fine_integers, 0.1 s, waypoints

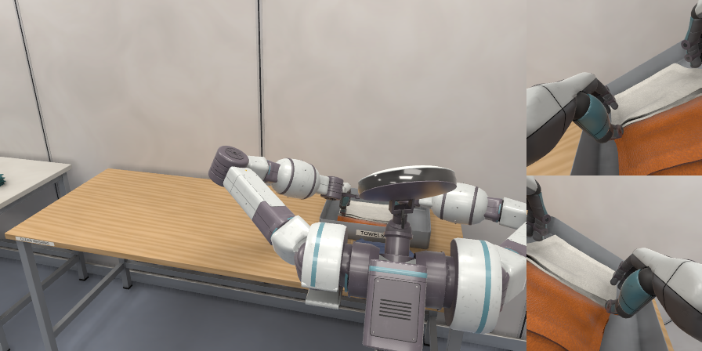R 814 -25 880, 31 3 -95, 95 -2 31, 37, tips 21 29 153, 30 87 154, 6 87 155. L 825 201 878, 33 -7 -94, -94 2 -33, 39, tips 21 -28 153, 30 -88 155, 6 -88 155. Base. Camera -976 58 1799, 88 25 -40, 26 -96 -2
81385,-2547,88021,20796,20506,3594,3746,2125,2919,15335,2991,8693,15429,589,8715,15451,82480,20105,87775,-20343,20943,-4197,3932,2119,-2833,15327,3013,-8809,15471,588,-8802,15486,0,0,0

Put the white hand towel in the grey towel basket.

80937,-2518,88760,20698,20446,3633,5235,2131,2097,15335,2990,9345,15429,590,9367,15451,82000,20092,88529,-20325,20921,-4238,5265,2116,-2116,15327,3012,-9359,15470,588,-9516,15486,10,-19,0
